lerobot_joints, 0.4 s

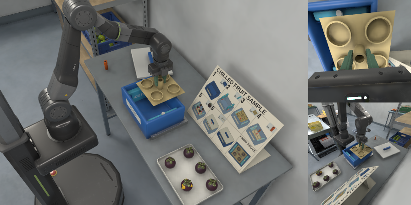R joints 8 33 83 0 64 -91, 542 -133 191, 0 0 -100, 99 -12 0, 32. Torso joints 450. Base. Camera -70 -905 1130, 40 54 -74, 80 -60 0
{"j1.pos": 8.0, "j2.pos": 33.0, "j3.pos": 83.0, "j4.pos": 0.2, "j5.pos": 63.9, "j6.pos": -91.4, "grip.pos": 29, "t1.pos": 450.1, "forward.pos": 0.0, "left.pos": 0.0, "turn_left.pos": 0.0}

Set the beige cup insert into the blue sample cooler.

{"j1.pos": 9.5, "j2.pos": 27.8, "j3.pos": 91.7, "j4.pos": 0.2, "j5.pos": 60.4, "j6.pos": -92.4, "grip.pos": 0, "t1.pos": 450.1, "forward.pos": 0.0, "left.pos": -0.1, "turn_left.pos": 0.0}
